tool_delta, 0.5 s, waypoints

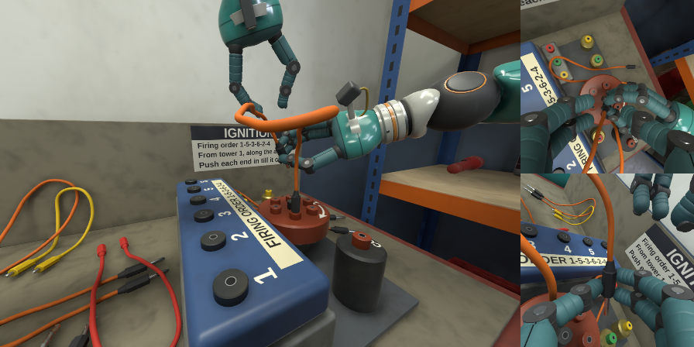R 49 38 327, -88 32 36, 7 -65 76, 10, tips 0 -13 145, 12 16 146, -12 13 146. L 15 -50 326, 27 90 33, 96 -26 -8, 27, tips 0 23 146, 12 -22 147, -12 -22 147. Base. Head -4 13. Camera 1072, 0 23 97, 100 0 0

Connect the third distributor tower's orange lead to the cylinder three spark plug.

R521493507477521493490t500512495i500490497m500490496 L500499500501500500501t500500500i500499500m500500500 B500500500
